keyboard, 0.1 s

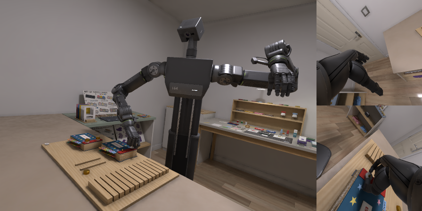R -104 341 843, -9 99 -6, 76 3 -65, 9, tips 13 24 91, 15 54 91, 5 37 54, -9 36 49, -18 35 44. L 429 -19 609, 0 100 0, 29 0 96, 81, tips 13 10 103, 18 -89 104, 3 -90 105, -11 -90 102, -24 -88 86. Base. Camera 400, 1 12 99, 99 -10 0

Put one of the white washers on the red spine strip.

R> d1 f1 x9
